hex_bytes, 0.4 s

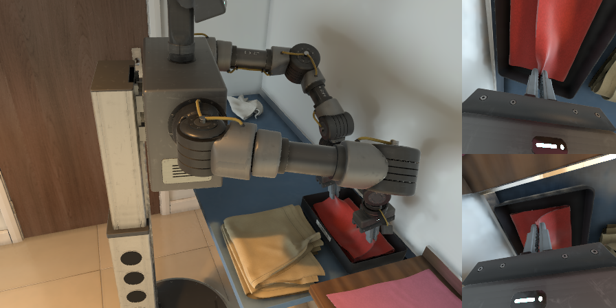R 471 839 829, 21 97 8, -92 23 -32, 4. L 401 840 1029, 22 97 7, -92 23 -31, 6. Base. Camera 924, 3 56 83, 100 -5 0

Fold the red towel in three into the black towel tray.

8007B9870800800800FFF80C7B28697DB7F0801EF7800800800
